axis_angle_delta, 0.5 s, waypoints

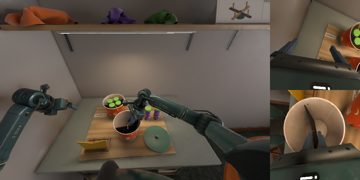R 455 -70 127, -8 43 -90, 98 19 0, 20. L 554 288 227, 51 -3 -86, -5 -100 1, 110. Base. Camera 114 -20 628, 78 -19 -59, -23 -97 0

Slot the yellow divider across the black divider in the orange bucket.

right position: -2.2 5.5 5.8; rotation: 0.10 -0.04 -0.99 6.2
base: 0.0 0.0 0.0
